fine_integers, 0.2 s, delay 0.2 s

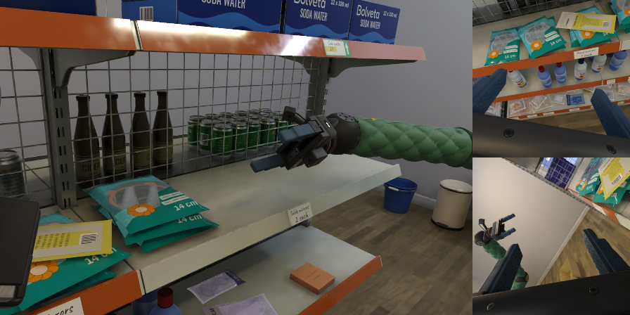R 615 -503 194, 71 70 -3, 44 -48 -76, 80. L 818 9 296, 57 -57 -59, -81 -48 -33, 110. Camera 665 99 370, 2 -95 -30, -100 -3 6
61517,-50298,19408,-17305,737,-11453,8000,81811,921,29595,21911,-15051,13349,11000

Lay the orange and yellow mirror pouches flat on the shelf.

71478,-51517,19578,-15623,4138,-11981,8000,81748,986,29649,21894,-15042,13376,11000
